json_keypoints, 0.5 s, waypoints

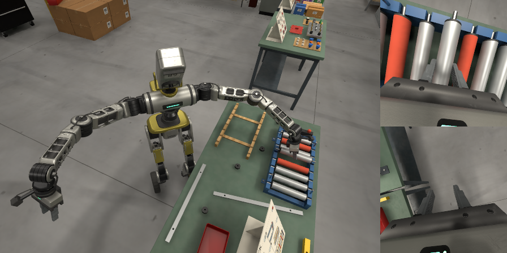R 526 -613 318, 25 -27 -93, -74 -67 0, 47. L 500 666 87, 26 27 -93, 72 -70 0, 37. Base. Camera 973 -214 1155, -63 24 -74, 33 94 2
{"right": {"points": [496.0, -580.3, 429.8, 550.5, -590.6, 318.3, 500.7, -635.3, 318.1]}, "left": {"points": [468.0, 633.4, 198.2, 520.2, 645.8, 87.2, 479.3, 685.4, 87.0]}, "base": [0.0, 0.0, 0.000]}

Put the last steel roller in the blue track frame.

{"right": {"points": [495.4, -579.8, 429.7, 549.8, -591.0, 318.2, 500.2, -635.7, 318.4]}, "left": {"points": [468.5, 632.8, 167.0, 516.7, 648.6, 55.8, 483.1, 681.5, 55.8]}}
